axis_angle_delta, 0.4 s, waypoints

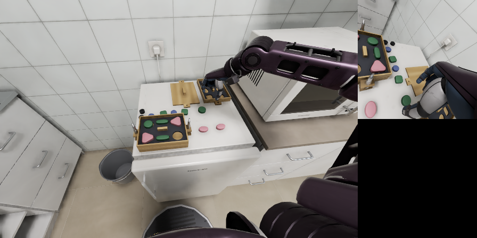R 499 -202 193, 0 0 -100, 82 57 0, 34, tips 13 8 105, 12 71 105, 6 37 63, -8 34 56, -18 32 50. Base. Camera 127 -16 514, 63 -11 -77, -17 -99 0

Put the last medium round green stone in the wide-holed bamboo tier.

position: 8.9 -1.7 -13.2; rotation: -0.02 -0.10 -0.99 3.4; gripper: 3.5; thumb: 0.0 -0.1 0.0; index: 0.0 0.1 0.0; middle: 0.0 0.0 0.0; ring: 0.0 0.0 0.0; little: 0.0 0.0 0.0
base: 0.0 0.0 0.0
